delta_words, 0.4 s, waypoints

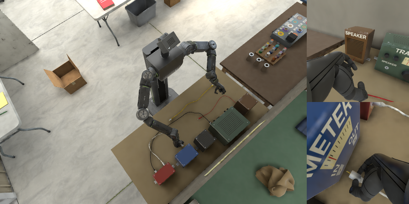R 83 1639 323, 72 69 2, -60 64 -48, 5, tips 16 26 90, 15 50 92, 5 38 52, -8 37 46, -19 35 42. L 448 1562 757, -7 71 -70, -99 0 10, 19, tips 13 -17 90, 14 -61 92, 6 -36 62, -8 -33 55, -18 -32 49. Base. Camera 1674, -9 91 41, 99 10 0

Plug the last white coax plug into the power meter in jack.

R right 2 down 1 near 2 tipaway 1 ccw 2 tipleft 1 close 5t501509496i502491495m500500499r500500500l500500500 L right 0t500500500i500499500m500500500r500500500l500500499 B500500500
